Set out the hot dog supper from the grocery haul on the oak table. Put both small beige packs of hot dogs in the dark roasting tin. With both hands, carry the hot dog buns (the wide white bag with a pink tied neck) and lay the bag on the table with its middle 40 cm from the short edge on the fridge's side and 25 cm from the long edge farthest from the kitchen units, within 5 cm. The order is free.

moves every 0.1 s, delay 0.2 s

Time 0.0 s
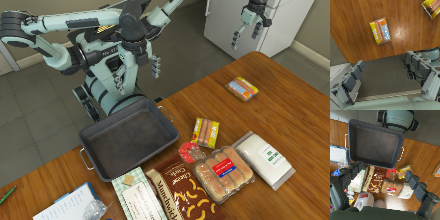C553 R480638381500600500582500557116e398596394 L589655457500600500418499443116e548614530

hold
L501500501
L503501505500499500500
L506502511499497499500
L510505518499496499500
L514508525499494499500
L517511530498493499500
L517516533498492499500
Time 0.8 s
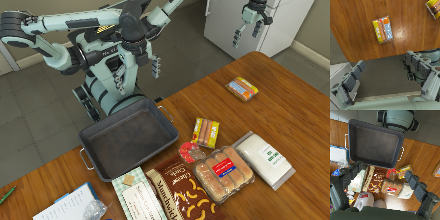C553 R480638381500600500582500557116e398596394 L592657463501600498421500439116e548618536

L517521534498492499500
L516527533498492499500e502530527
L515532528498493500500e503534524
L513536522498494500500e506540519
L511540513498496500500e508544514
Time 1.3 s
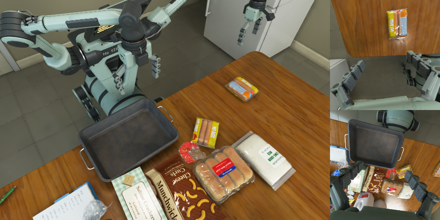C553 R480638381500600500582500557116e398596394 L602669481503600493431497428116e550634551

L508542503498498500500e510544507
L505541493498499500500e511545501
L502538482498500499500e513545494
L500533473498502498500e515540487
L498527466499504497500e514538482
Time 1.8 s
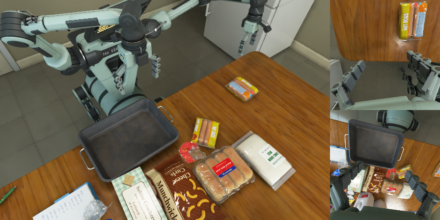C553 R480638381500600500582500557116e398596394 L606693482503599488435493424116e556660554

Re500499499 L496521461498505496500e514533477
L495515458498506495500e513526475
L494508458498506495500e512520474
L493503460498506495500e510516475
L493500466498505495500e508510478
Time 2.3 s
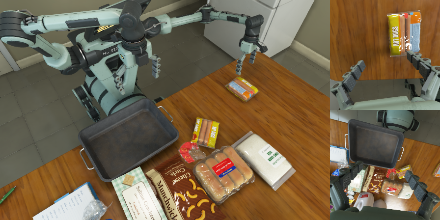C553 R480638381500600500582500557116e398596394 L604703463509598485428496430116e563676540

L494499471498504495500
L495498478498503496500
L496498485498502497500
L498499493
hold
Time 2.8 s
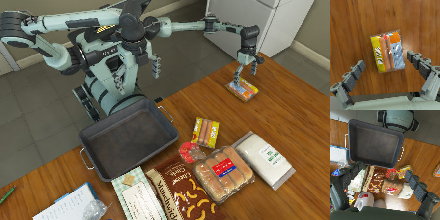C553 R480638381500600500582500557116e398596394 L601703446516597480423500437116e567681531

hold
L500500500
hold
R504503500500501500500
R513510500500505500500
R522519500500508500500
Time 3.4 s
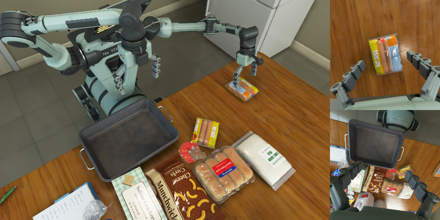C553 R480639381500600500583500556116e398596393 L600702446516597480423500437116e567681530

R531526500500511500500
R536530499500513500500e533503503
R538532500500514500500
R538532500500514499500
R539531500500514499500
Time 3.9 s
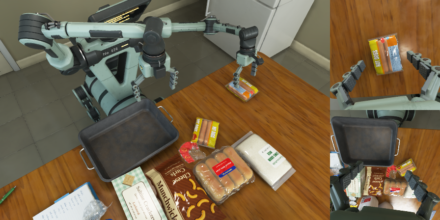C553 R497653381499600500593501537116e414598394 L600703446516597480423500437116e567681530

R539531500500514499500
R539532500500514499500
R538532500500514499500e537522499
R539532500499514499500e537525500
R539532500499514499500e538528501
